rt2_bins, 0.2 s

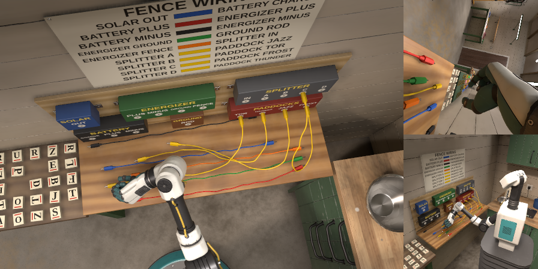R 547 5 107, 61 60 -52, -69 72 3, 15, tips 15 26 124, 15 68 125, 6 43 74, -10 40 66, -22 40 59. Base. Camera 296 -193 1293, 25 -10 -96, -37 -93 0

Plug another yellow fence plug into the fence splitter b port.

0 136 143 105 125 128 152 215 128 128 128 128 128 128 128 128 128 128 128 128 128 128 128 128 128 128
